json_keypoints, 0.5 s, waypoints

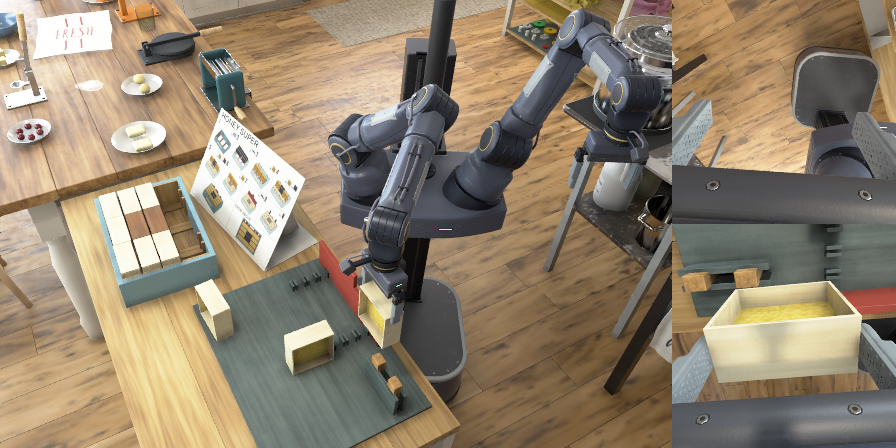R 538 -132 245, 0 0 -100, -86 -51 0, 107. L 363 331 455, 0 0 -100, 0 -100 0, 110. Base. Camera 1408 -217 1314, -72 -1 -70, -4 100 2
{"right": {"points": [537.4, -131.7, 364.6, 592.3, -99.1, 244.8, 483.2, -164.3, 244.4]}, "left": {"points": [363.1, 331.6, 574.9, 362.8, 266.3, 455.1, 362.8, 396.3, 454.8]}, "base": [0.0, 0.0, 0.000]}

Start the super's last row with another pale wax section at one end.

{"right": {"points": [413.0, -292.6, 364.2, 464.3, -263.5, 244.2, 361.5, -321.5, 244.2]}, "left": {"points": [362.8, 330.5, 575.2, 362.6, 265.4, 455.3, 362.6, 395.4, 455.2]}, "base": [0.1, 0.0, 0.000]}
